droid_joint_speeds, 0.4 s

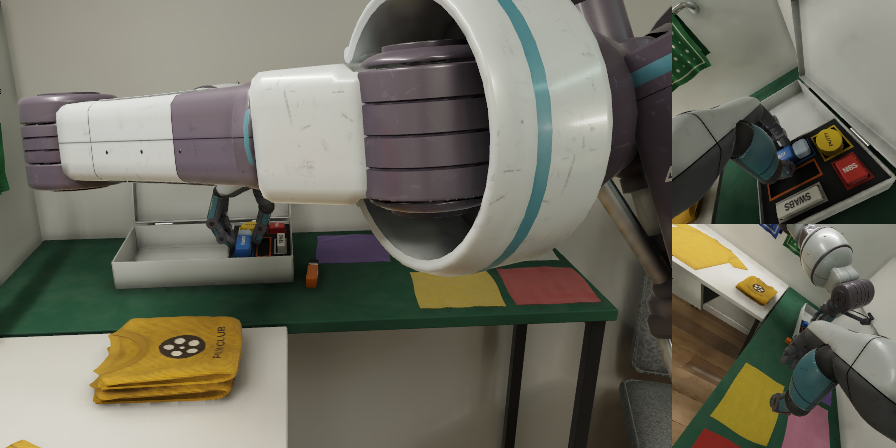R joints 92 69 -63 134 87 -61 -5, 520 -157 165, 0 0 -100, 38 93 0, 57, tips 21 19 153, 30 96 154, 6 96 155. L joints 110 33 -93 100 50 -108 133, 772 152 73, 8 0 -100, -38 -92 -4, 25, tips 21 -35 154, 30 -81 155, 6 -80 155. Torso joints 412. Base. Camera -345 500 519, 84 -41 -35, -44 -90 -1

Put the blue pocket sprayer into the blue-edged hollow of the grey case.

[0.00, 0.00, 0.00, 0.00, 0.00, 0.00, 0.00, 0.53, 0.000, 0.000, 0.000, 0.000, 0.000, 0.000, 0.000, 0.000, 0.000, 0.00, 0.00, 0.00, 0.00, 0.00, 0.00, 0.00, 0.74, -0.001, 0.009, 0.000, 0.000, -0.009, 0.000, 0.000, -0.008, 0.001, 0.000, 0.000, 0.000, 0.000]
